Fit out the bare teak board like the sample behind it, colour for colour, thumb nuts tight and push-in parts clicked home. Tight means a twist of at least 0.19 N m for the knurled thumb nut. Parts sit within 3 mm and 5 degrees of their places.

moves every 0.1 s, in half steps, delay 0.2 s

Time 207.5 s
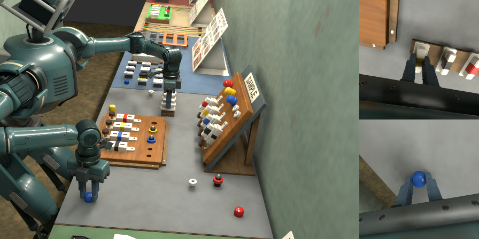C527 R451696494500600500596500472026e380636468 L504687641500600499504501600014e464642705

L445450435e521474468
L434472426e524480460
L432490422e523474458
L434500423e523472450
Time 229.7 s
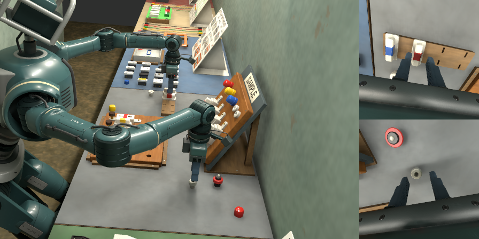C527 R528685516500600500497500400042e472631466 L506684670501600499496499400030e432635685

R499530504 L499518502500500500470
R499522502500500500500 L500510500
R500512500
hold
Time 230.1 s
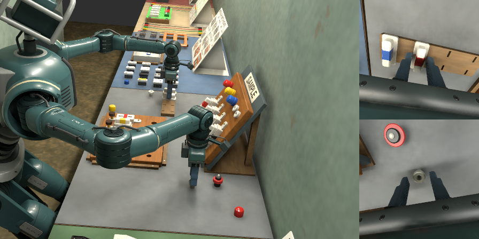C527 R527691518501600501499501400042e472633466 L505691671500600500497500400026e431637685

hold
R500500500500500500460
R500500500500500500460
R500500500500500500460
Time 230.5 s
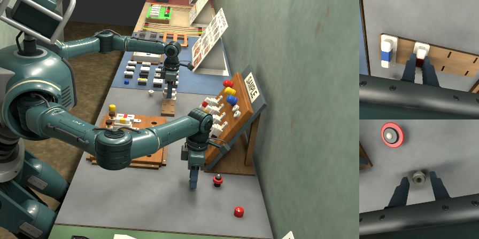C527 R527693518501600500499500400042e472634466 L505691671500600500497500400014e431638685

hold
hold
hold
hold
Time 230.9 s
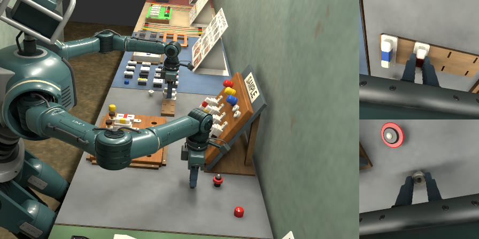C527 R527693518501600500499500400025e472634466 L505691671500600500497500400014e431638685

hold
L500482500
L498464499
L490446486
L480436472
L466438449
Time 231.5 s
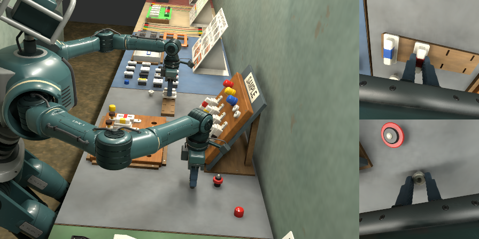C527 R527693518501600500498500400025e472634466 L505687671500600500497500400014e431636685

L454450429e481480511
L445472420e481482511
L442492417
L441500416497500501500
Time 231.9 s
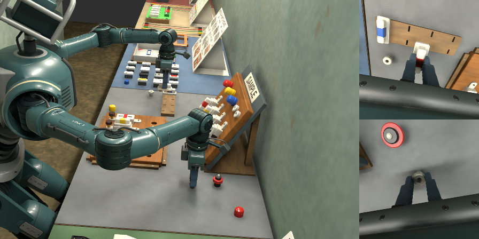C527 R527693518501600500498500400025e472634466 L498674660501600500497500400014e429631687

L441502416
L443502415
L445502413
L443500415
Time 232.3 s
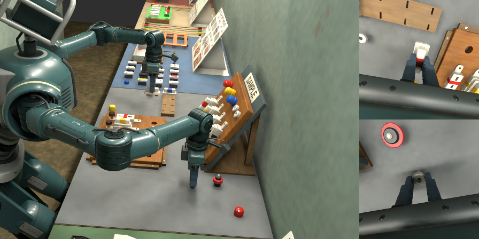C527 R527692518501600500499500400025e472634466 L485673642501600500497500400014e426630688

L442500417
L444504418e528490475
L448510423e531488470
L462518441
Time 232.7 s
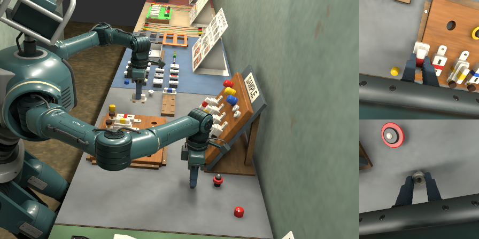C527 R527693518501600500498500400025e472634466 L472673623501600499497499400014e431630685

L475526465
L488524482
L496516495
hold
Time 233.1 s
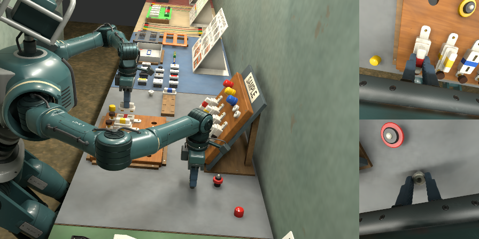C527 R527693518501600500499500400025e472634466 L464677610500600499497499400014e436629680

L502502501
hold
hold
hold
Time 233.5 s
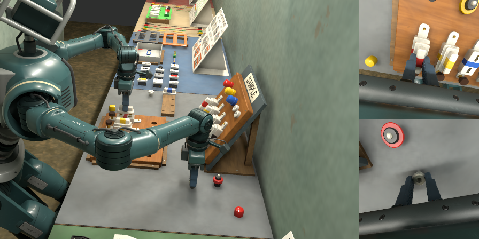C527 R527693518501600500499500400025e472634466 L463679609500600499497499400014e437630680

hold
L497504501502502501500
L497508501
L500514500
L500516500
L500510500
